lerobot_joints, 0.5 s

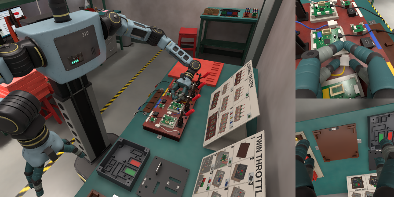R joints 80 79 -73 113 -89 97 123, 418 -359 258, 0 0 -100, 0 100 0, 112, tips 19 -66 131, 19 66 131, -19 66 131, -19 -66 131. L joints 42 59 -66 61 137 -80 -27, 437 300 64, -8 -84 -53, -100 9 1, 0, tips 19 4 131, 19 -8 131, -19 -15 131, -19 15 131. Torso joints 757. Base. Camera 787 -400 707, -48 60 -64, 81 59 -5
{"right_j1.pos": 79.6, "right_j2.pos": 79.4, "right_j3.pos": -72.6, "right_j4.pos": 112.8, "right_j5.pos": -89.0, "right_j6.pos": 97.3, "right_j7.pos": 123.2, "right_grip.pos": 100, "right_thumb_x.pos": 18.6, "right_thumb_y.pos": -65.8, "right_thumb_z.pos": 131.2, "right_index_x.pos": 18.6, "right_index_y.pos": 65.7, "right_index_z.pos": 131.2, "right_middle_x.pos": -18.6, "right_middle_y.pos": 65.7, "right_middle_z.pos": 131.2, "right_ring_x.pos": -18.6, "right_ring_y.pos": -65.7, "right_ring_z.pos": 131.2, "left_j1.pos": 41.6, "left_j2.pos": 58.7, "left_j3.pos": -66.5, "left_j4.pos": 60.5, "left_j5.pos": 137.2, "left_j6.pos": -79.9, "left_j7.pos": -26.6, "left_grip.pos": 0, "left_thumb_x.pos": 18.6, "left_thumb_y.pos": 4.1, "left_thumb_z.pos": 131.0, "left_index_x.pos": 18.6, "left_index_y.pos": -8.3, "left_index_z.pos": 130.9, "left_middle_x.pos": -18.6, "left_middle_y.pos": -15.5, "left_middle_z.pos": 130.8, "left_ring_x.pos": -18.6, "left_ring_y.pos": 15.3, "left_ring_z.pos": 130.7, "t1.pos": 757.1, "forward.pos": 0.0, "left.pos": 0.0, "turn_left.pos": 0.0}

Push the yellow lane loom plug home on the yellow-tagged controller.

{"right_j1.pos": 79.6, "right_j2.pos": 79.4, "right_j3.pos": -72.6, "right_j4.pos": 112.8, "right_j5.pos": -89.0, "right_j6.pos": 97.3, "right_j7.pos": 123.2, "right_grip.pos": 100, "right_thumb_x.pos": 18.6, "right_thumb_y.pos": -65.8, "right_thumb_z.pos": 131.2, "right_index_x.pos": 18.6, "right_index_y.pos": 65.7, "right_index_z.pos": 131.2, "right_middle_x.pos": -18.6, "right_middle_y.pos": 65.7, "right_middle_z.pos": 131.2, "right_ring_x.pos": -18.6, "right_ring_y.pos": -65.7, "right_ring_z.pos": 131.2, "left_j1.pos": 42.6, "left_j2.pos": 62.0, "left_j3.pos": -66.5, "left_j4.pos": 66.3, "left_j5.pos": 135.6, "left_j6.pos": -77.7, "left_j7.pos": -22.6, "left_grip.pos": 0, "left_thumb_x.pos": 18.6, "left_thumb_y.pos": 8.0, "left_thumb_z.pos": 130.5, "left_index_x.pos": 18.6, "left_index_y.pos": -8.9, "left_index_z.pos": 130.5, "left_middle_x.pos": -18.6, "left_middle_y.pos": -10.5, "left_middle_z.pos": 129.8, "left_ring_x.pos": -18.6, "left_ring_y.pos": 10.8, "left_ring_z.pos": 130.2, "t1.pos": 757.2, "forward.pos": 0.0, "left.pos": 0.0, "turn_left.pos": 0.0}
